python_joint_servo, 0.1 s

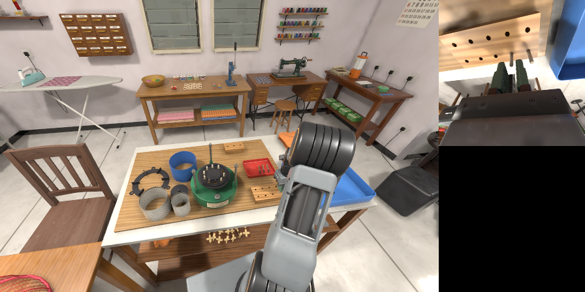R joints 42 30 111 0 39 -34, 380 -286 96, 0 0 -100, -14 -99 0, 18. Torso joints 506. Base. Camera 21 140 744, 73 -24 -64, -31 -95 0
arm.servo_j([0.729, 0.529, 1.929, 0.001, 0.685, -0.586])
arm.gripper.move(0.018)
torso.move(0.506)
base.move(0.000, 0.000, 0.000)

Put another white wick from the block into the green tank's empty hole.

arm.servo_j([0.729, 0.552, 1.931, 0.001, 0.661, -0.590])
